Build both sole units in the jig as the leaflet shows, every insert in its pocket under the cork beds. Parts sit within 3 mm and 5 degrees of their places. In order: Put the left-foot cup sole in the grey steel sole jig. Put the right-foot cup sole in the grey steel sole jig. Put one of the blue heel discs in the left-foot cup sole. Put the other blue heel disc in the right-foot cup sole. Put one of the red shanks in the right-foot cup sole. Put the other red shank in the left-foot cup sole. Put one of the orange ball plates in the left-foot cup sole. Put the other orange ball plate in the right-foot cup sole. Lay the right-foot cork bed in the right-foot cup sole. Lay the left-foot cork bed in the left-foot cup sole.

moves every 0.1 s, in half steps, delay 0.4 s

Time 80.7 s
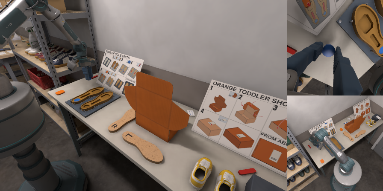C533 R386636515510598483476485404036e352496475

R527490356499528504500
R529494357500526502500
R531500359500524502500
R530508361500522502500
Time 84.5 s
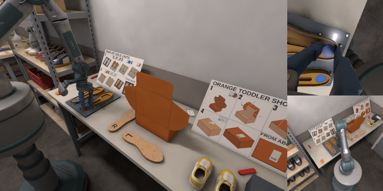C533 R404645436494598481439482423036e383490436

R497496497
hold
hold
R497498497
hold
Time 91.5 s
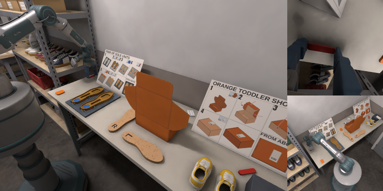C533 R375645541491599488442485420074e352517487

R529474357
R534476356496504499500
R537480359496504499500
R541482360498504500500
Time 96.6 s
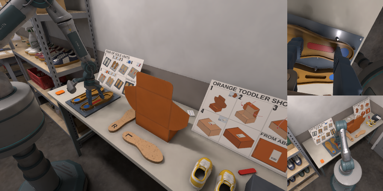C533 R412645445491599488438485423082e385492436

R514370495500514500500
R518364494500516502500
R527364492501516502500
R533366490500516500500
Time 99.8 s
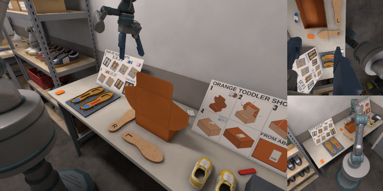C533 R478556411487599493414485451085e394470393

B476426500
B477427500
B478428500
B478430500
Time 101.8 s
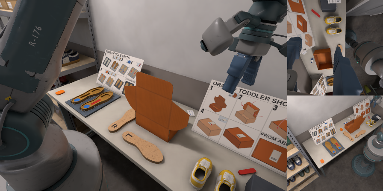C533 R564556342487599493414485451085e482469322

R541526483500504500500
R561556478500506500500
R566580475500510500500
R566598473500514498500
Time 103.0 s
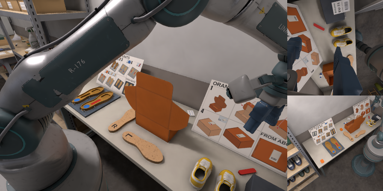C533 R588589334485599495408484465085e508494322

R525626490501514496500
R516614492500512498500
R509598496500508498500
R504570499
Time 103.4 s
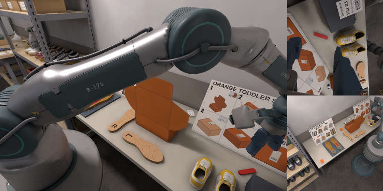C533 R597614330484599496404484476085e520513321

R500544500500502498500
R499520498500502498500
hold
hold
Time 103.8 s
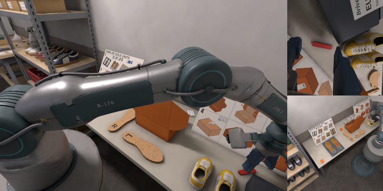C533 R602640329484599498402484485085e526532320

hold
hold
hold
R496496499
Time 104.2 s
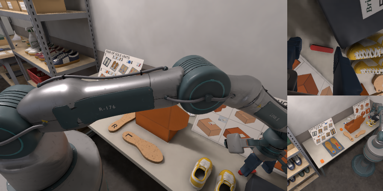C533 R602645329485599498402485486085e527537320

hold
hold
R496496499
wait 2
R492500506
R489506512
R488510514
R491510510
R494512507500498500500
R495512503
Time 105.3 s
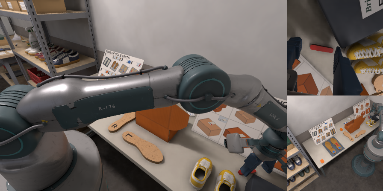C533 R602645329485599498402485486085e527536320

R496512501
R496510499
R496508499
R498506500
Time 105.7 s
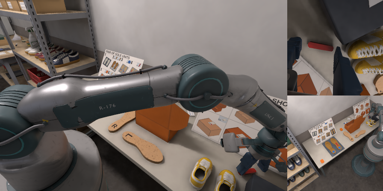C533 R600648332485599498402485485085e527537321

R500502500
R502500499
hold
hold
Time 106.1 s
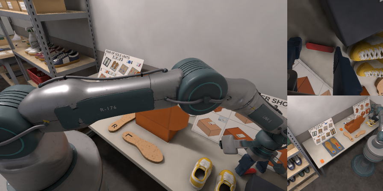C533 R600650332485599498402484485085e527539322

hold
R498496500500500498482
hold
hold
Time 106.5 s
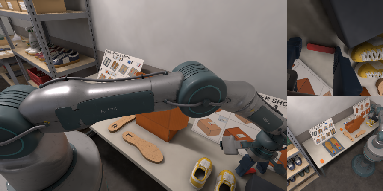C533 R601651332485599498402484485085e527541322

hold
hold
hold
R496496499500500500492
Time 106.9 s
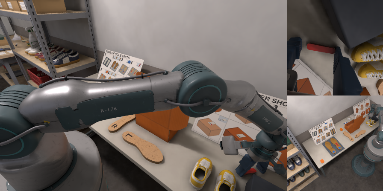C533 R601651332485599498402485485079e527541322

hold
hold
R496484499
R493470502500502500500
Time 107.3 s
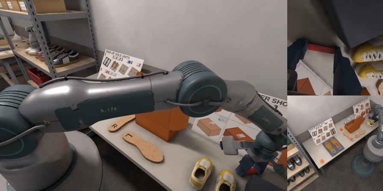C533 R601651332485599498402485485073e527541322

R483456520498508501500
R469452542495516505500
R455442565492524508500
R445434581489528510500
R436428593491526512500
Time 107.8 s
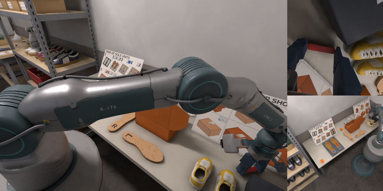C533 R601649332485599498402485485073e527538322

R429430602491524512500
R423436604493518511500
R417442603494510509500
R408446599496504507500
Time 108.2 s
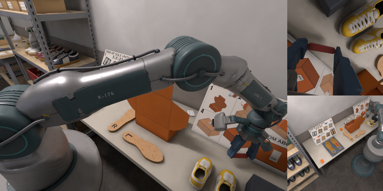C533 R592636346480598495402480504073e524528329

R402450595497500505500
R398456594497496503500
R397462592497492503500
R393468591499490504500
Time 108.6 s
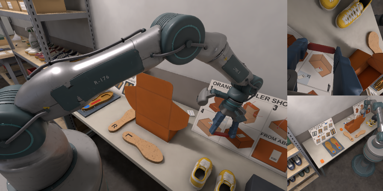C533 R576624367473596492404475515073e516517341

R391472590499490504500
R389480590500490502500
R387486590498488501500
R386490587500486502500
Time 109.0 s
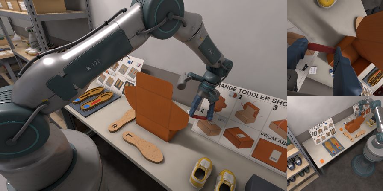C533 R556616386472595489404474513073e505505351

R384492585500486502500
R381494580500484500500
R378498575502482499500
R375500572502480499500
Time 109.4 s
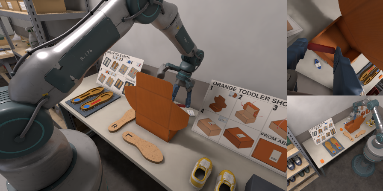C533 R534613405472595485404473506073e493498361

R374504568502478499500
R373510563505476497500
R372512559505474497500
R369514554507474498500
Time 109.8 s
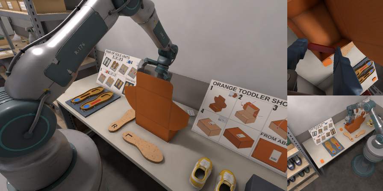C533 R510613421475595482404474494073e480494371

R368516552507474498500
R367520545507474498500
R368522543507474498500
R368526542508474500500
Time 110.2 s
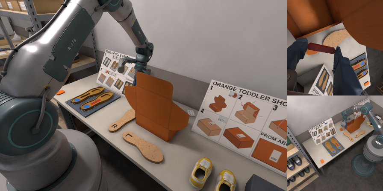C533 R484615434481596480406476477073e465492379

R369526540508476500500
R369528538508476500500
R369528538508476500500
R369530538510474502500
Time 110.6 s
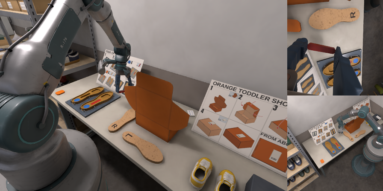C533 R457620444487597481411480459073e449493386

R369532538510476502500
R371536538509476504500
R373540537507476504500
R389542532507480506500
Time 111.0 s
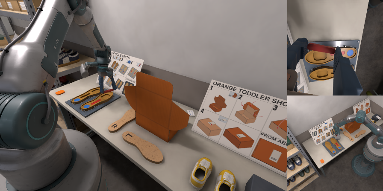C533 R430626452491598484420483443073e434496391

R407540526505484505500
R436530517505488505500
R460520511503492503500
R483508504
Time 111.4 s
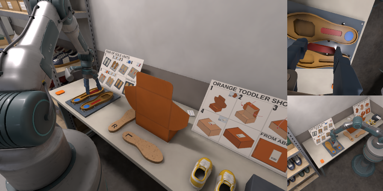C533 R406633458492599486430485430073e419504396

hold
hold
hold
R500496498
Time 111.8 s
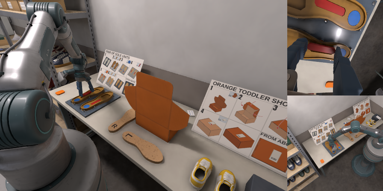C533 R391640462491599488437485424073e410512399

hold
R505496497
hold
hold
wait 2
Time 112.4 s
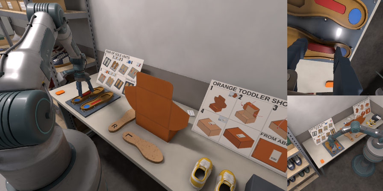C533 R390641463491599488437485424073e410513399

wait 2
R488508505500498500500
R476516515
R478520513
R490512506
R500506498
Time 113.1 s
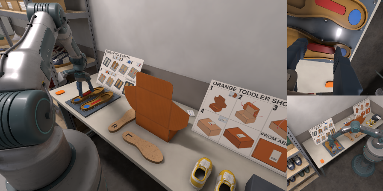C533 R391641463491599488437485424073e410513399

R501504496
R501506496
R500506498
hold
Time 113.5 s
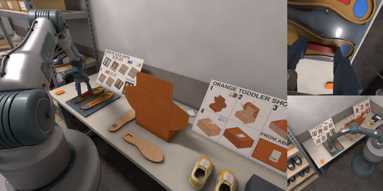C533 R387644465491599488438485423073e408518401

R501500496500498502510
R501500496500498502509
hold
R500500498
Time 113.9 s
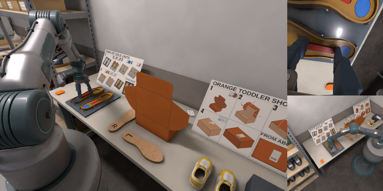C533 R387646465491599489438485423073e408519401

hold
R499494496
R500494494
hold
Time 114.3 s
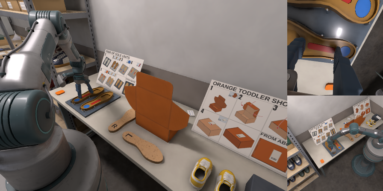C533 R387646465491599488438485423083e408519401

R501496496
hold
hold
R500482498
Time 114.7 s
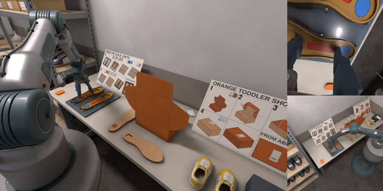C533 R387646465491599488438485423083e408519401

R498468500500500500486
R490446506
R480438516500502498500
R469452527502502499500
R463478532
R474494522
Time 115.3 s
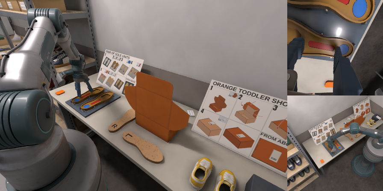C533 R386642465490599488438485423071e408517401

hold
hold
hold
hold
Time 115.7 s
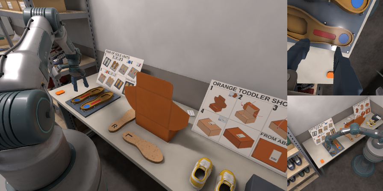C533 R380635471491599489438486423069e405517400

B499503500
B497514500
B493529500
B490544500
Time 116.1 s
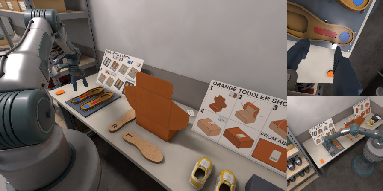C533 R379634471491599489438486423069e405518400

B488554500
B487558500
B487557500
B489551500
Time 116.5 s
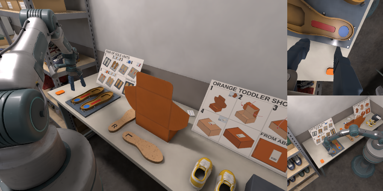C533 R375634472491599489438486423069e399518401

B491541500
B494527501
hold
hold
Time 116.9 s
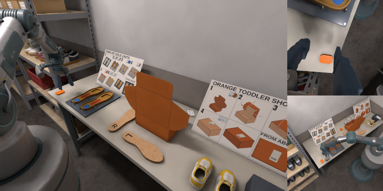C533 R351635476491599489438486423069e376518404

hold
hold
hold
hold
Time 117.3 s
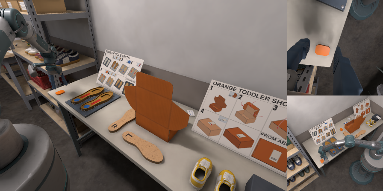C533 R338635477491599489438486423069e364518406

hold
R477506517
R452520536502502499500
R450544537
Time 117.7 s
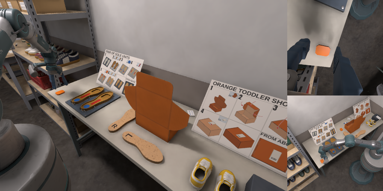C533 R339635477491599489438486423069e364518406

R469554523
R489538510502502500500
R498514501
hold
